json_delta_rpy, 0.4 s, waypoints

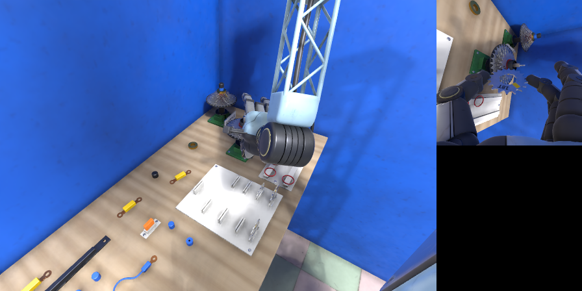R 614 -88 177, 80 -34 -50, 32 -45 83, 72, tips 0 -51 176, 30 94 176, 0 44 173, -30 95 176. Camera 184 282 597, 64 -39 -66, -53 -85 -1

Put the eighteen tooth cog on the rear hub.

{"arm": {"position": {"x": 17.6, "y": -12.5, "z": 7.4}, "rotation": {"roll": 25.0, "pitch": -15.4, "yaw": -12.0}, "grip": 0.38, "thumb": {"thumb_x": 0.0, "thumb_y": 13.1, "thumb_z": -1.3}, "middle": {"middle_x": 0.0, "middle_y": -15.9, "middle_z": -3.0}, "ring": {"ring_x": 0.0, "ring_y": -0.3, "ring_z": 0.1}}}
